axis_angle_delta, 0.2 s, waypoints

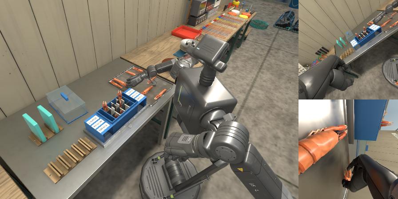R 263 -532 875, 50 -58 -64, 75 66 0, 19, tips 15 23 124, 15 70 126, 6 44 75, -10 40 66, -22 39 60. L 260 301 1237, 0 0 -100, -65 76 0, 9, tips 15 -30 124, 16 -65 126, 6 -43 74, -10 -40 66, -21 -40 59. Base. Camera 460 552 1753, -24 -69 -68, -96 26 7

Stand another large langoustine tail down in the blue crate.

right position: 0.0 0.0 -0.5; rotation: 0.21 0.73 0.65 0.4; gripper: 1.8; thumb: 0.0 0.0 0.0; index: 0.1 -0.1 0.0; middle: 0.0 0.0 0.0; ring: 0.0 0.0 0.0; little: 0.0 0.0 -0.1
left position: 0.0 0.0 0.0; rotation: 0.38 -0.49 -0.78 0.6; gripper: 0.9; thumb: 0.0 0.0 0.0; index: 0.1 0.0 0.0; middle: 0.0 0.0 0.0; ring: 0.0 -0.1 0.0; little: 0.0 0.0 -0.1
base: 0.0 0.0 0.0
